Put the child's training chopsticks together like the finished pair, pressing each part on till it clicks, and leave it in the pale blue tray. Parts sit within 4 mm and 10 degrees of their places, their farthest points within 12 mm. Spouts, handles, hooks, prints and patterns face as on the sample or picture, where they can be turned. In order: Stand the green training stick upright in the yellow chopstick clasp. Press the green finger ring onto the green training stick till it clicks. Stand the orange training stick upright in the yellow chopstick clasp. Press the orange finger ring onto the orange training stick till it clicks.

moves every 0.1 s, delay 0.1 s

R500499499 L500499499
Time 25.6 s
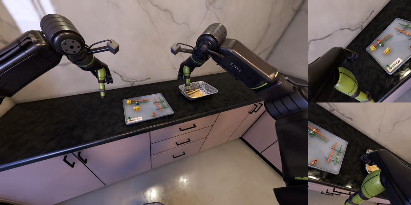C539 R538562364500600500490500600096t515488623i521606624m504606625r487607622l472604602e598548303 L451558346500600499509499400096t515512623i521394624m504394625r487393622l472396602e394540283

R500496499 L500496499
R500489499e499491501 L500489499e501491501
R500481498e500482500 L500481499e500482500
R500475498e499477500 L500475499e501478500
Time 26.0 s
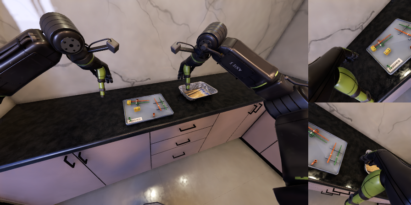C539 R538561364500600499490501600096t515488623i521606624m504606625r487607622l472604602e598549303 L451558346500600499509499400096t515512623i521394624m504394625r487393622l472396602e394542283

R500477499e498480501 L500477498e501481501
R499478499e498480501 L500478498e501481501
R500480499e499481501 L500480499e500481501
R500483499e500483500 L500483499e499482500
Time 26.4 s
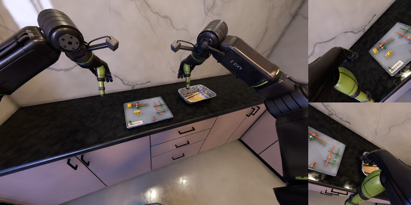C539 R538560364500600499490501600096t515488623i521606624m504606625r487607622l472604602e598548303 L451556346500600499509499400096t515512623i521394624m504394625r487393622l472396602e395541284

R500488498e501487500 L500489498e499487500
R500496498 Le499495500
hold
L500499499
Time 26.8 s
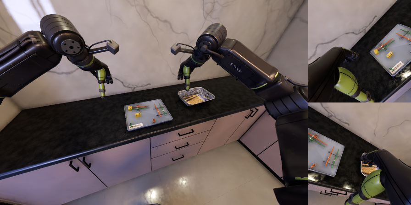C539 R538562364500600499490501600096t515488623i521606624m504606625r487607622l472604602e598548303 L451559345500600499509499400096t515512623i521394624m504394625r487393622l472396602e394541283

hold
hold
B501498503
B503493511
B507487523
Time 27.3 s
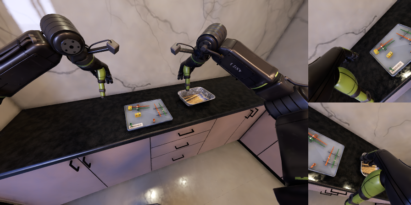C539 R538562364500600499490501600096t515488623i521606624m504606625r487607622l472604602e599548303 L451558346500600499509499400096t515512623i521394624m504394625r487393622l472396602e394541283

B511480535
B515473546
B518467555
B520463563
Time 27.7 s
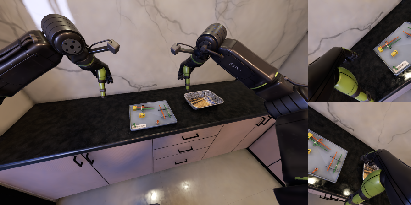C539 R538562365500600500490501600096t515488623i521606624m504606625r487607622l472604602e599548303 L452558346501600499509499400096t515512623i521394624m504394625r487393622l472396602e395541284

B522460568
B524458573
B525457576
B525456577
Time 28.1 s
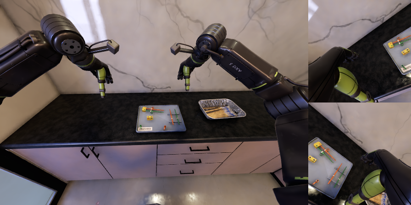C539 R538562365500600499490501600096t515488623i521606624m504606625r487607622l472604602e598548303 L451558346500600499509499400096t515512623i521394624m504394625r487393622l472396602e394541284

B525457575
B524459571
B521463565
B518467558
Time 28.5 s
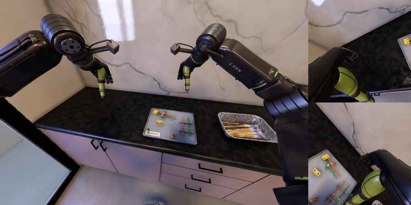C539 R538562364500600499490501600096t515488623i521606624m504606625r487607622l472604602e598548303 L451558346500600499509499400096t515512623i521394624m504394625r487393622l472396602e393541283

B516472549
B513477539
B508483528
B504491516
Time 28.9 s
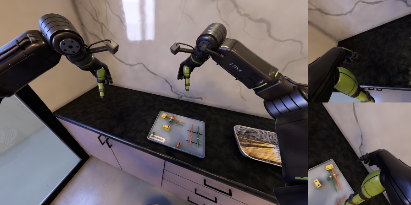C539 R537562364500600499490501600096t515488623i521606624m504606625r487607622l472604602e598547302 L451558345500600499509499400096t515512623i521394624m504394625r487393622l472396602e393540283

hold
hold
hold
hold
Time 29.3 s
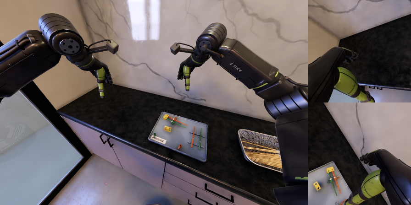C539 R537562364500600499490501600096t515488623i521606624m504606625r487607622l472604602e598547302 L451558345500600499509499400096t515512623i521394624m504394625r487393622l472396602e393540283

hold
hold
hold
hold
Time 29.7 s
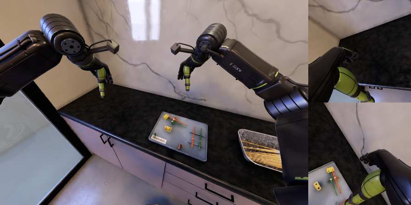C539 R538562364500600499490501600096t515488623i521606624m504606625r487607622l472604602e598548303 L451558346500600499509499400096t515512623i521394624m504394625r487393622l472396602e394540283

hold
hold
hold
Li499500500m500513500r500505501
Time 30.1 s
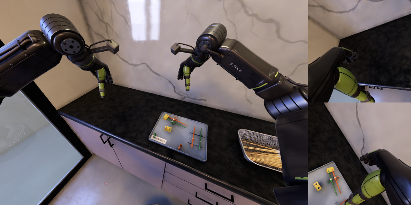C539 R538562364500600499490501600096t515488623i521606624m504606625r487607622l472604602e599548303 L451558345500600499509499400096t515512623i521394624m504394625r487393622l472396602e394540283

Li497500500m500539491r500528499l501515506
Li495500500m501556468r501560478l505546502
Li495500500m502546454r502559452l507563478
Lm502523460r504534447l506547454
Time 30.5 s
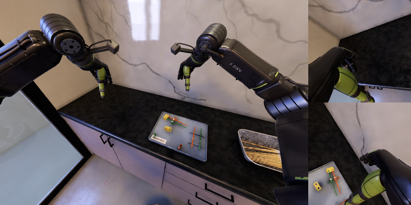C539 R538562364500600499490501600096t515488623i521606624m504606625r487607622l472604602e598548303 L451558345500600499509499400078t515512623i517395624m505444606r486441612l474428608e394540283

Lm501506479r502508466l503519457
Ll500500479
Ll500498495
Lm500500499l501500498
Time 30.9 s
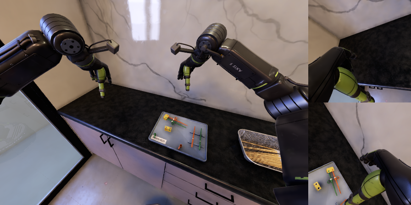C539 R538562364500600499490501600096t515488623i521606624m504606625r487607622l472604602e598548303 L451558346500600499509499400072t515512623i515395624m506456575r490460567l478461562e394540283

Rr500499500 Ll501500498
Ri501500500m501500500r500482501l500495503
Ri502500500r501452490l503467506 Ll500500499
Rm502500500r502438461l507440489
Ri502500500r502456449l507442460
Rr501482461l502470454
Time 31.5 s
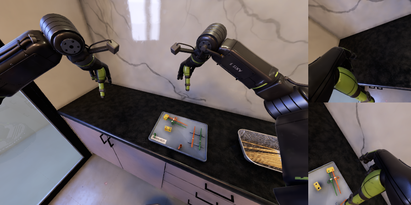C539 R538562364500600499490501600096t515488623i523605624m505606625r488558610l476569608e598548303 L451558345500600499509499400072t515512623i515395624m506456574r490460566l479461560e394540283

Rr501498480l500494469
Rl501502489
Rr500500495l500501497
Rr500500498l501500498
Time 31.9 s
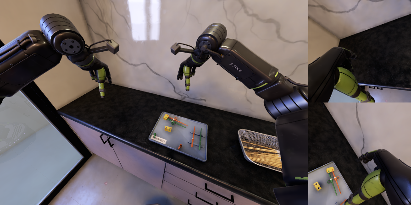C539 R538562364500600499490501600096t515488623i524605624m506606625r490540568l478539561e598548303 L451558345500600499509499400072t515512623i515395624m506456574r490460566l479461560e394540283

R498500498500500501500
R496501498499499503500
R494502497498498505500
R491503496497498508500e502503499
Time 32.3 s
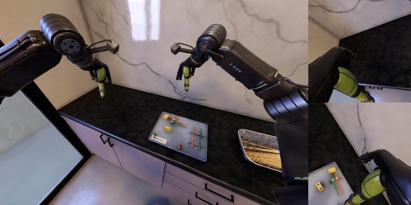C539 R536563364497600498489501599096t515488623i524605624m506606625r490540566l479539560e598548303 L451558346500600499509499400072t515512623i515395624m506456574r490460566l479461560e394540283

R488504494495498510500e502503499
R486503493495498512500e504505498
R484503492494498515500e504506498
R482502491492498518500e504508498
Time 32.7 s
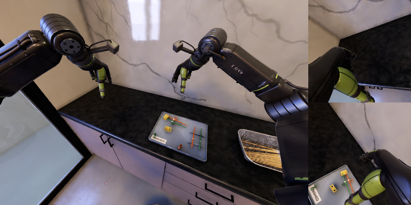C539 R530565361481598491485506599096t515488623i524605624m506606625r490540566l479539560e600550302 L451558345500600499509499400072t515512623i515395624m506456574r490460566l479461560e394541283

R481499489491498520500e504508498
R479495488490498522500e504508498
R479493488489499524500e504510498
R480488489488500526500e506509496
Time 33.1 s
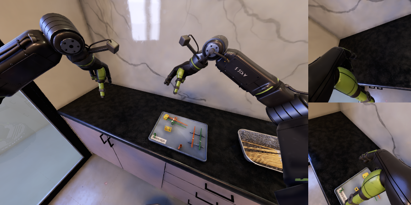C539 R520564356453585476479515597096t515488623i524605624m506606625r490540566l479539560e602553301 L451558345500600499509499400072t515512623i515395624m506456574r490460566l479461560e394540283

R481483489486501528500e507511495
R483477490484503530500e507512495
R486472493482504532500e507510495
R490467496481504534500e506510495
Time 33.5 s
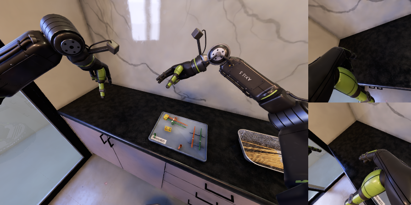C539 R511554352421550463473526593096t515488623i524605624m506606625r490540566l479539560e605557299 L451558346500600499509499400072t515512623i515395624m506456574r490460566l479461560e394540283

R494462501480506536500e506511495
R498459506478507537500e505511495 L500499499
R502461511475508537500e503513496
R505462517474509537500e501510498
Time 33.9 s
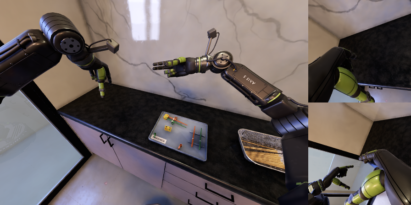C539 R508535354407489465464538585096t515488623i524605624m506606625r490540566l479539560e608562296 L451558346500600499509499400072t515512623i515395624m506456574r490460566l479461560e394541283

R506471522474509535500e499509500
R506479526473510533500e497507502
R505489528472511529500e495504504
R504502530471512526500e493506505
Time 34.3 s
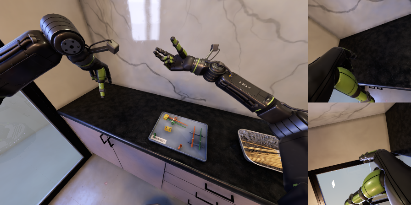C539 R512522366424435495453549573096t515488623i524605624m506606625r490540566l479539560e608565296 L451558346500600499509499400072t515512623i515395624m506456574r490460566l479461560e394540283

R504514530470513523500
R503526529468514520500
R504538528466515518500e492504506
R508550525464516516500e493505505
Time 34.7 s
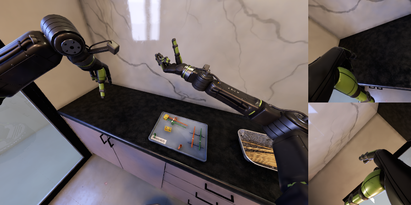C539 R515530381452423542447564556096t515488623i524605624m506606625r490540566l479539560e605567298 L451559346500600499509499400072t515512623i515395624m506456574r490460566l479461560e394541283

R514565521460517514500e494505504
R523576515457519513500e497507501
R531584507454520513500e499508499
R539585498454521514500
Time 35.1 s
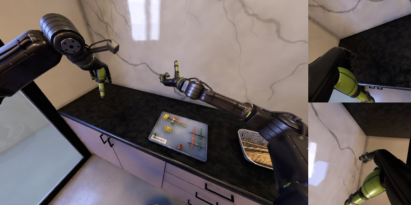C539 R524562392484459590443578526096t515488623i524605624m506606625r490540566l479539560e604570299 L451558346500600499509499400072t515512623i515395624m506456574r490460566l479461560e394540283

R545583489456521516500
R547575482459521518500
R545566476462522519500e512512486
R542557472464522519500
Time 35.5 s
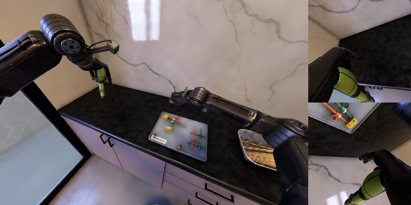C539 R544600387518522596428569497096t515488623i524605624m506606625r490540566l479539560e608573294 L451558345500600499509499400072t515512623i515395624m506456574r490460566l479461560e394541283

R539549469466522520500
R535540467469522520500
R529532466472521519500
R525525466474520518500e511506484
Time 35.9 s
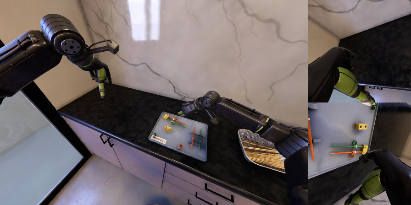C539 R561622372530571563409542497096t515488623i524605624m506606625r490540566l479539560e614576287 L451558346500600499509499400072t515512623i515395624m506456574r490460566l479461560e394541283

R521518468476519517500e510506485
R518513470478518516500
R515508472480516514500
R512503475482514513500
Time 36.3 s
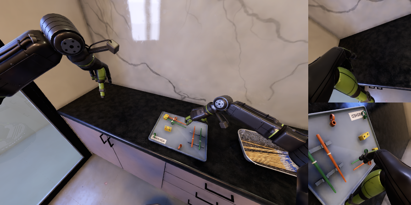C539 R570631357522594526403519513096t515488623i524605624m506606625r490540566l479539560e619578280 L451558346500600499509499400072t515512623i515395624m506456574r490460566l479461560e394540283

R510501478483513512500
R508499481486512511500
R506497484488510510500
R505496486489509509500
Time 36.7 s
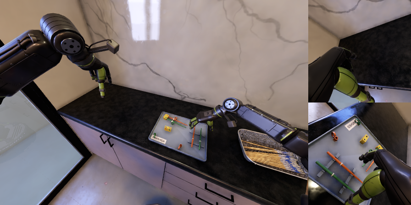C539 R574632347507600500404506529096t515488623i524605624m506606625r490540566l479539560e622577274 L451558346500600499509499400072t515512623i515395624m506456574r490460566l479461560e394540283

R504495488491507507500
R503495490493506505500
R503496493495504504500
R502497496497503503500
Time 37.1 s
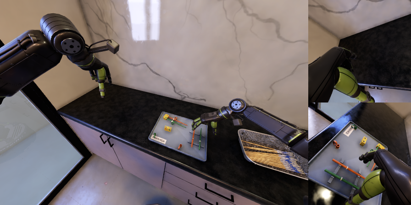C539 R575630342496599487408501538096t515488623i524605624m506606625r490540566l479539560e624576271 L451558346500600499509499400072t515512623i515395624m506456574r490460566l479461560e394540283

R500498497
R499498498
hold
hold
hold
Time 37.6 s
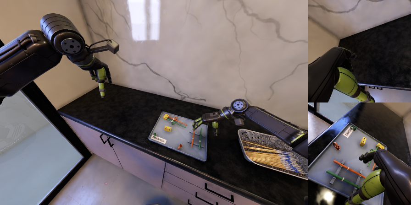C539 R576630341493599485408500540096t515488623i524605624m506606625r490540566l479539560e625576270 L451558346500600499509499400072t515512623i515395624m506456574r490460566l479461560e394540283

hold
hold
R498498498
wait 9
R499499499t500504501i500494501m500495500 Lt500496501i500508501
R499500499t500512501i500485501m500488500 Lt500488502i500517502
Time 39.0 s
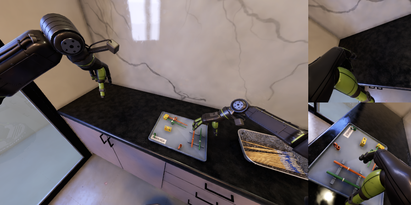C539 R576630341494599485408500540096t515488623i524605624m506606625r490540566l479539560e625576270 L451558346500600499509499400072t515512623i515395624m506456574r490460566l479461560e394540283

R499501499t500511501i500486501m500488500 Lt500489501i500516501
R499502499t500513500i500489500m500488500 Lt500487500i500513500
R499502498t500512500i500489500m500488500 Lt500490500i500512500
R499503498499500500500t500513500i500489500m500488500 Lt500489500i500513500
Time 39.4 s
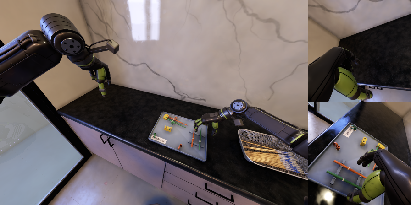C539 R575631341493599485408500540072t515502624i524589626m506591625r490540566l479539560e625576270 L451558346500600499509499400047t515498625i515414625m506456574r490460566l479461560e394540283

R499503499t500513500i500489500m500488500 Lt500488500i500512500
R499503499t500511500i500488500m500488500 Lt500489500i500512500
R499503499t500510500i500488500m500488500 Lt500490500i500511500
R499503498t500509500i500488500m500488500 Lt500491500i500505500
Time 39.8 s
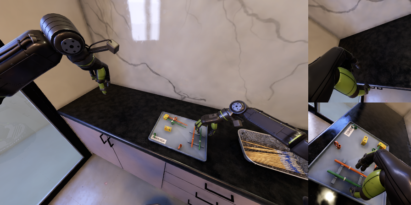C539 R575633341493599484408500540042t515517624i524574626m506576625r490540566l479539560e624577271 L451558346500600499509499400026t515484625i515429625m506456574r490460566l479461560e394540283

R499504498t500509500i500494500m500489500 Lt500490500i500504500
R500504499t500509500i500495500m500495500 Lt500499500
R499505499t500503500m500497500 Lt501487496i502517495m500500499r500500498l500500499
R499505499t500501500 Lt500495500i500501500m500501500r500500499l501500500
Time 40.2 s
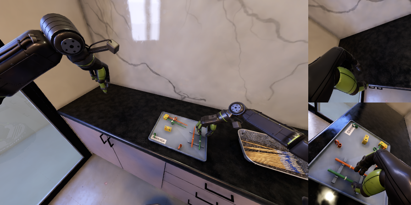C539 R575635341493599484408500540021t515528625i524564626m506565626r490540566l479539560e624578271 L451558346500600499509499400016t515476625i515435625m506456574r490460566l479461560e394540284

R499505499t500508497i499495498m500494498r500500499l500500499 Lt501481495i502516495m500500499r500500499l500500499
R499505499500500500500t500502500i500500499m500499500r500500499l500501500 Lt499501501i499492502m500500501r500500501l500500501
R499505498i500501500r500500501
R499504498r500500501l500500501
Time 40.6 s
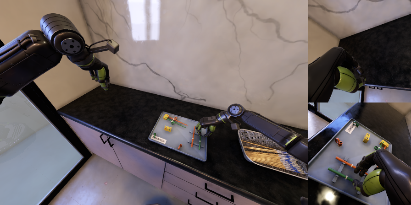C539 R575638341493598484408500540014t515532624i524561625m506562625r490540565l479539559e624579271 L451558346500600499509499400000t515465622i516443624m506456574r490460566l479461560e394540283

R499504498
R500503499 Ll500500499
R500503499
R499503499
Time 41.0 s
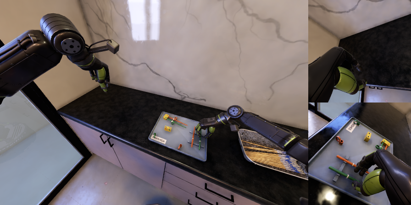C539 R576640340493598484408500540018t515530625i524563625m506563625r490540566l478539560e624580271 L451558346500600499509499400009t515470624i516436625m506456575r490460566l478461560e394540283

R499503499
R499502499500500500500
R499501499
R499501499
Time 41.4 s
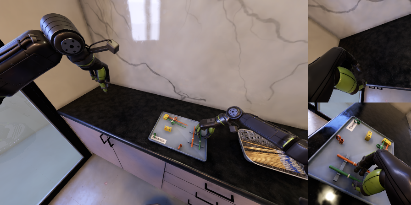C539 R575642340493598484408500540018t515530625i524563625m506563625r490540566l478539560e623580271 L451558346500600499509499400009t515470624i516436625m506456575r490460566l478461559e394540283

R499501499
R499501499
hold
hold
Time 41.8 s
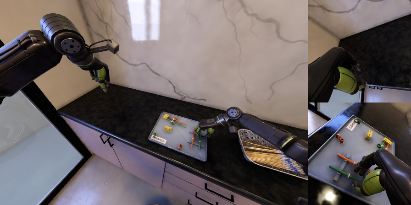C539 R575643340493598484408500540018t515530625i524563625m506563625r490540566l478539560e623581271 L451558346500600499509499400009t515470624i516436625m506456575r490460566l478461559e394540283

hold
hold
hold
L498498497
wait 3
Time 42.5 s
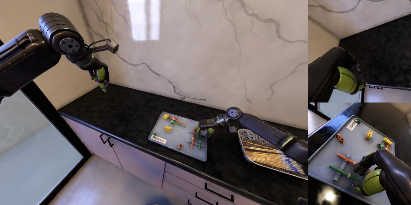C539 R575643340493598484408500540018t515530625i524563625m506563625r490540566l478539560e623581271 L451558345500600499509499400009t515470624i516436625m506456575r490460566l478461559e394540283

R499505499
R498510500
R498511499
R499509499
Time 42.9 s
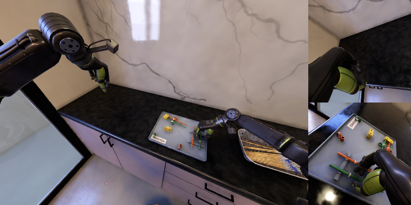C539 R575646341493598484408500540018t515530625i524563625m506563625r490540566l478539560e622582271 L451558345500600499509499400009t515470624i516436625m506456575r490460566l478461559e394540283

R499505499
hold
hold
Rt500506500i500495500m500495500
hold
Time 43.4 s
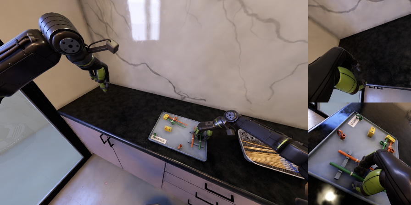C539 R575648340493598484408500540018t515530625i524563625m506563625r490540566l478539560e622583272 L451558345500600499509499400009t515470624i516436625m506456575r490460566l478461559e394540283

Rt500506500i500495500m500494500
Rt500505500i500494500m500494500
Rt500505500i500495500m500495500
Rt500500499i500494500m500499500
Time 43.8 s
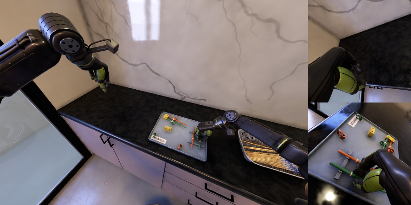C539 R575648340493598484408500540005t515536625i524557626m506556626r490540566l478539560e622583272 L451558345500600499509499400009t515470624i516436625m506456575r490460566l478461559e394540283

Rt500505498i499498499m500498498r500500499l501500499
Rt501510496i499497498m500496497r500500497l501500498
R499498499t501514495i498496497m500495497l501500497
R499493499t501513496r500500497
